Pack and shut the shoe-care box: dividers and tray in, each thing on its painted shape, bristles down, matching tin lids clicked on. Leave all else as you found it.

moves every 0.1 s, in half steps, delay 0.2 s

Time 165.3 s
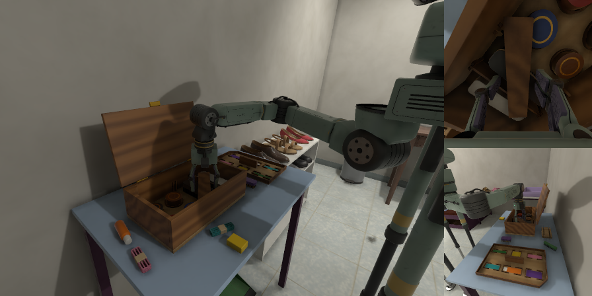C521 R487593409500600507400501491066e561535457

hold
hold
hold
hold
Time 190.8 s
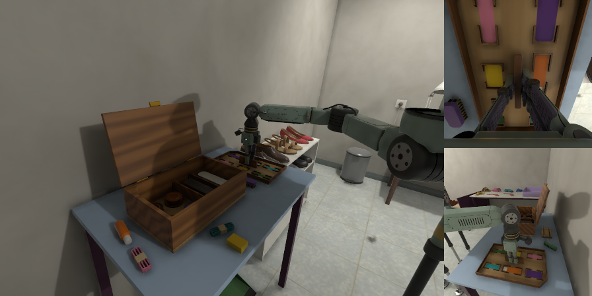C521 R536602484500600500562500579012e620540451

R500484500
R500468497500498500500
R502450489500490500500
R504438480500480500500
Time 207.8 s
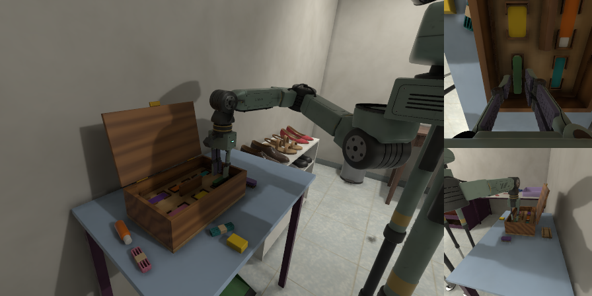C521 R501580414500600499423500564033e578521461

R422478431497554503503
R413486423499558504500
R409490422499560504500
R407492421499562504500
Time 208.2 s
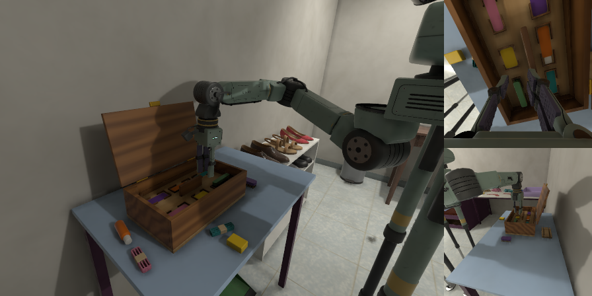C521 R485575401498600499452500588036e561515452

R404494421499564507505
R404494421499562507500
R406494422500562506500
R404498421500564506500
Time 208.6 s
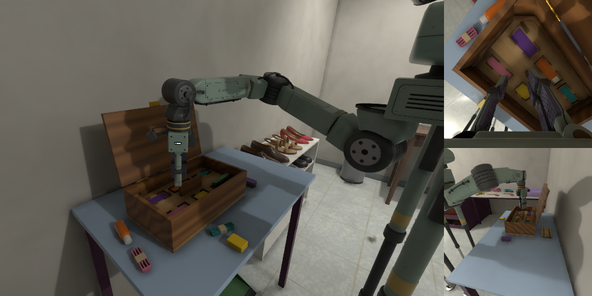C521 R464573383495600500497500600041e541512437

R406502425502562507500
R408510429503564508500
R420522442503562508500
R439546464503560508500
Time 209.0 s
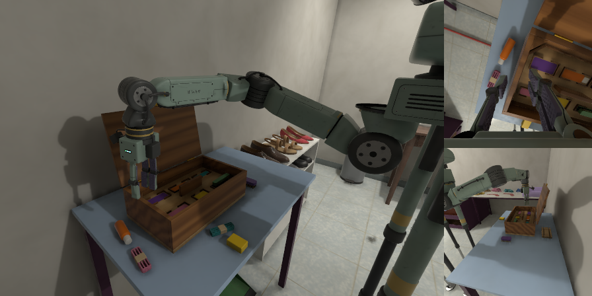C521 R444574367493600504543499590041e524513414

R459564489503550505500
R478562507503538505500
R493548515502524504500
R501524511
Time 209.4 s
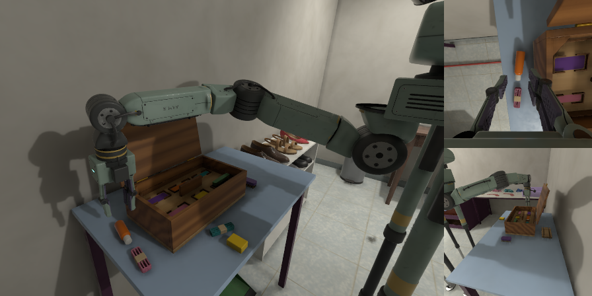C521 R434585362492599510574499568041e517519402

R500508506502502501500
hold
R500500500500500500500
R500504500
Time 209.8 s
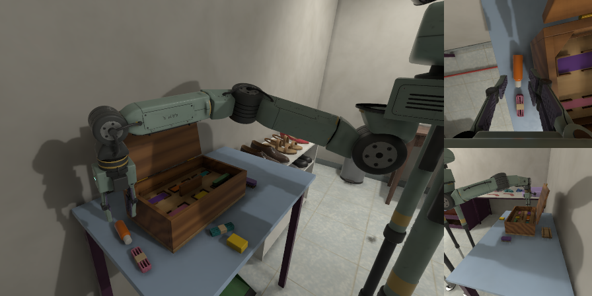C521 R435588364491599511577500564041e517520403

R499522502
R497542503
R496556505
R495558506
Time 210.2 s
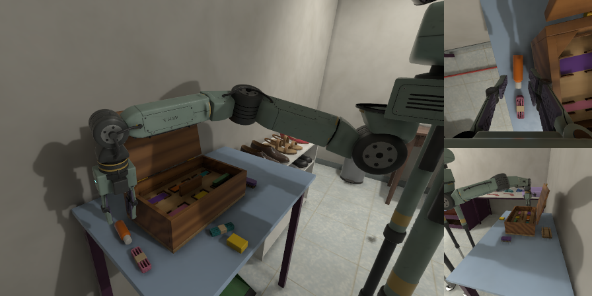C521 R434592364492599510577500564041e517523404

R495548506
R497538503
R499520502
hold
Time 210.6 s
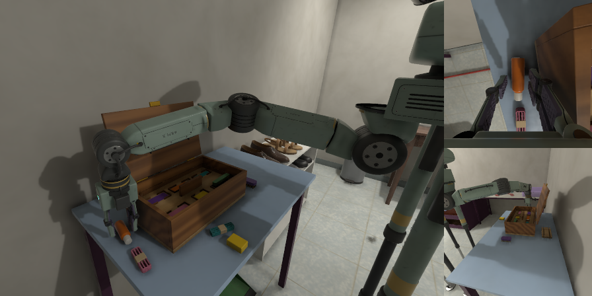C521 R433602365492599510577500564041e516527404

hold
R500500500499500502475
R500500500
hold
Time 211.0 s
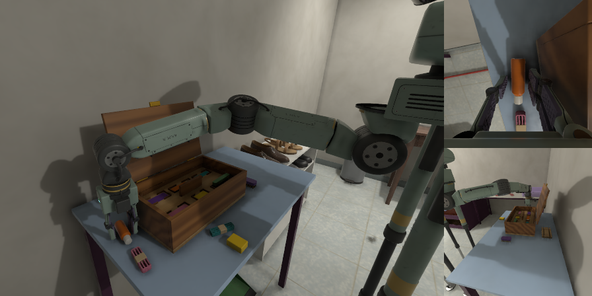C521 R433604365491599510577500564041e516529404

hold
hold
hold
hold
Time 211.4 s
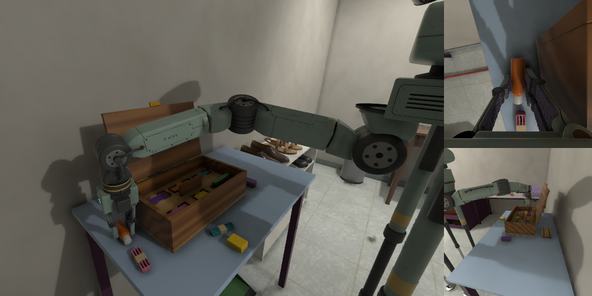C521 R433604365491599510577501564025e516529404

hold
hold
hold
R501480498
R501460496500498500500
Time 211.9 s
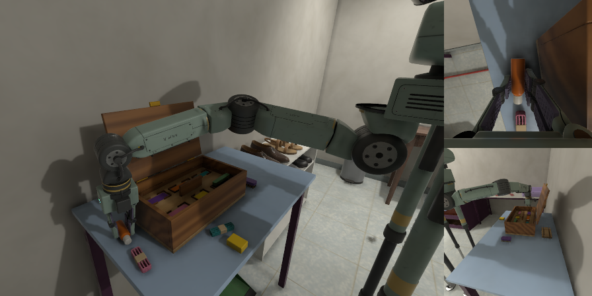C521 R433604365491599510577501564025e516529404

R498442493501490498500
R494430492500480497500
R497408500498462496500
R504394514498446496500
